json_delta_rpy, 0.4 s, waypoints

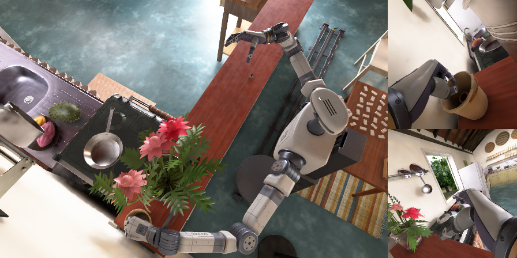R 503 -74 346, 13 94 -33, 92 1 39, 96, tips 15 -12 123, 21 106 124, 4 106 125, -13 107 122, -28 104 102. L 528 749 91, 42 14 -90, -89 -14 -44, 1, tips 15 -35 124, 16 -58 125, 6 -43 74, -10 -40 66, -21 -39 59. Base. Camera 293 646 1133, 21 -35 -91, -85 -52 0

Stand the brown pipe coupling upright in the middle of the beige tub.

{"right": {"position": {"x": -0.1, "y": -0.1, "z": 0.1}}, "left": {"position": {"x": -3.5, "y": -3.9, "z": 16.3}, "rotation": {"roll": 1.2, "pitch": -6.5, "yaw": 0.7}, "grip": 0.36, "thumb": {"thumb_x": -0.1, "thumb_y": 26.6, "thumb_z": 0.0}, "index": {"index_x": -1.1, "index_y": -27.8, "index_z": 0.0}, "middle": {"middle_x": 0.0, "middle_y": 0.0, "middle_z": 0.1}, "ring": {"ring_x": 0.0, "ring_y": -0.6, "ring_z": -0.3}, "little": {"little_x": 0.1, "little_y": -0.2, "little_z": 0.4}}}
